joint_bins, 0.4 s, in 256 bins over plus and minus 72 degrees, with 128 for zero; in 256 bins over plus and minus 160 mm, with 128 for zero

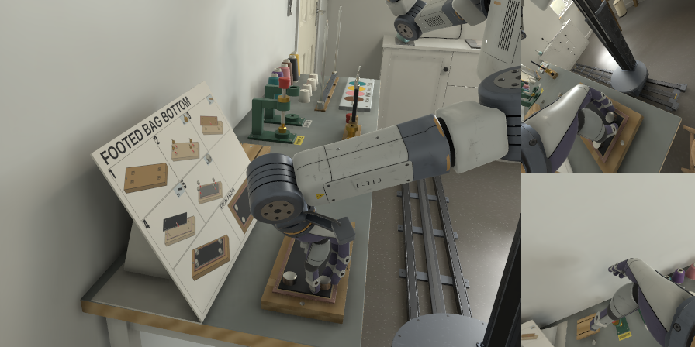R joints 39 63 4 116 -113 84 -91, 545 -362 458, 49 66 -57, 75 -65 -11, 96, tips 15 -12 123, 21 106 124, 4 106 125, -13 107 122, -28 104 102. L joints 67 50 -85 49 114 -98 -136, 505 433 43, 0 0 -100, 67 74 0, 23, tips 15 -27 125, 24 -65 126, 6 -66 126, -10 -43 57, -22 -42 51. Torso joints 781. Base. Camera 576 1036 515, 5 -90 -43, -100 -6 2

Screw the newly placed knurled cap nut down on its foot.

127 128 128 128 128 128 128 255 128 128 128 128 128 128 128 128 128 128 128 128 128 128 128 112 156 138 163 145 184 200 67 128 127 128 128 128 128 128 129 128 128 129 133 128 130 133 129 128 128 128
